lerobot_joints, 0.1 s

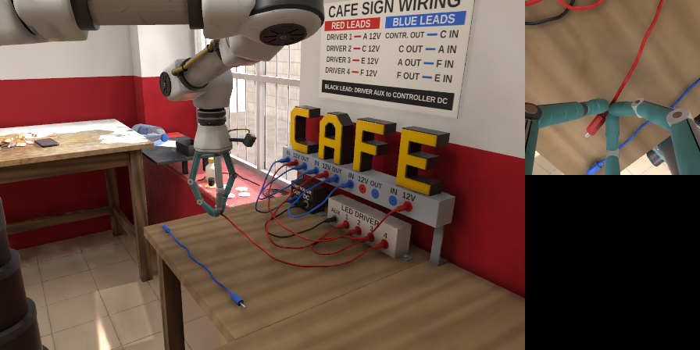R joints 96 32 -115 125 80 -70 -102, 450 -48 75, 1 0 -100, -96 -26 -1, 0, tips 0 -11 199, 1 1 199, -6 3 197. Torso joints 392. Base. Camera 53 -809 433, 54 78 -30, 82 -57 0
{"j1.pos": 95.7, "j2.pos": 32.3, "j3.pos": -114.5, "j4.pos": 124.9, "j5.pos": 79.6, "j6.pos": -69.8, "j7.pos": -101.6, "grip.pos": 0, "thumb_x.pos": 0.0, "thumb_y.pos": -11.4, "thumb_z.pos": 198.5, "index_x.pos": 1.3, "index_y.pos": 0.7, "index_z.pos": 198.7, "middle_x.pos": -6.0, "middle_y.pos": 3.3, "middle_z.pos": 197.2, "t1.pos": 391.6, "forward.pos": 0.0, "left.pos": 0.0, "turn_left.pos": 0.0}

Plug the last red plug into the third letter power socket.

{"j1.pos": 98.2, "j2.pos": 36.1, "j3.pos": -111.7, "j4.pos": 122.5, "j5.pos": 84.7, "j6.pos": -72.3, "j7.pos": -90.6, "grip.pos": 2, "thumb_x.pos": 0.0, "thumb_y.pos": 0.8, "thumb_z.pos": 194.4, "index_x.pos": -14.8, "index_y.pos": -8.4, "index_z.pos": 190.6, "middle_x.pos": 5.3, "middle_y.pos": -3.8, "middle_z.pos": 192.1, "t1.pos": 391.5, "forward.pos": -0.1, "left.pos": 0.0, "turn_left.pos": 0.0}
